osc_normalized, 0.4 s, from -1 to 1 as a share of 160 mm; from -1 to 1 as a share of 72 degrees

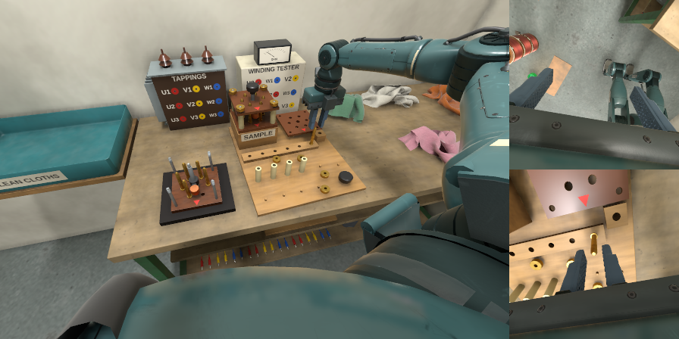R 493 -497 108, 0 0 -100, -24 -97 0, 24. L 332 365 313, 0 0 -100, 0 -100 0, 110. Base. Head -30 48. Camera 98 -39 514, 58 -34 -74, -50 -87 0

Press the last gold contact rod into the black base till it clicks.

[-0.001, -0.004, -0.154, 0.003, -0.009, 0.000, 0.57, 0.000, 0.000, 0.000, 0.000, 0.000, 0.000, -1.00, 0.000, 0.000, 0.000, 0.000, 0.000]
